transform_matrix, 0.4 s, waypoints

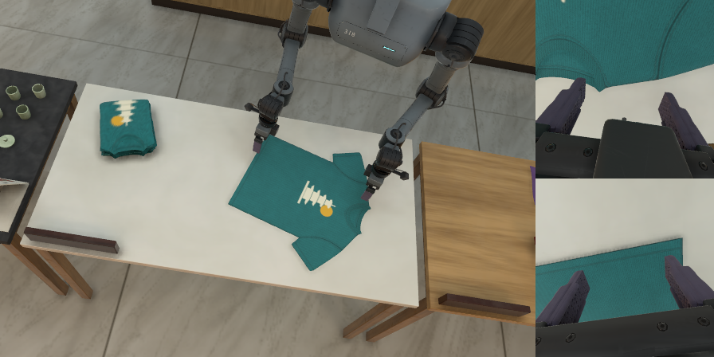R 299 -231 81, 2 -3 -100, -100 3 -2, 94. L 297 215 82, 0 0 -100, -100 0 0, 94. Base. Camera 1258 23 1555, -48 -10 -87, -40 91 12
right matrix: -0.034 -0.999 0.024 0.299 -0.999 0.033 -0.026 -0.231 0.025 -0.025 -0.999 0.081; gripper: 0.094
left matrix: -0.003 -1.000 -0.003 0.297 -1.000 0.003 0.000 0.215 0.000 0.003 -1.000 0.082; gripper: 0.094
base: 0.000 0.000 0.000

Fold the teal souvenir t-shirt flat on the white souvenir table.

right matrix: -0.007 -1.000 -0.003 0.294 -1.000 0.007 -0.002 -0.220 0.002 0.003 -1.000 0.081
left matrix: 0.002 -1.000 -0.004 0.297 -1.000 -0.002 -0.001 0.215 0.001 0.005 -1.000 0.082
base: 0.000 0.000 0.001
